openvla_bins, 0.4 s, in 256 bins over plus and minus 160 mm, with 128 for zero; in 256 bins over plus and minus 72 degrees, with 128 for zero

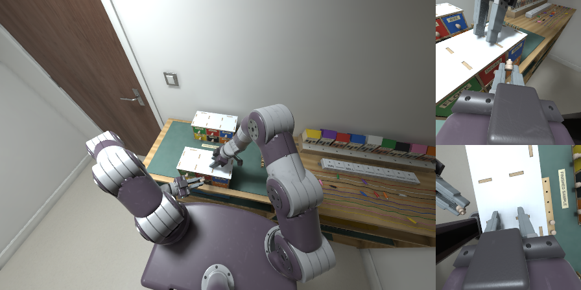R -25 94 791, -50 43 75, 20 -79 58, 40. L -92 189 746, 84 -13 52, 40 81 -43, 16. Base. Camera 869, 0 -59 -81

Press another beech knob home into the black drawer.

128 128 128 128 128 128 109 128 160 150 83 123 93 0 128 128 128
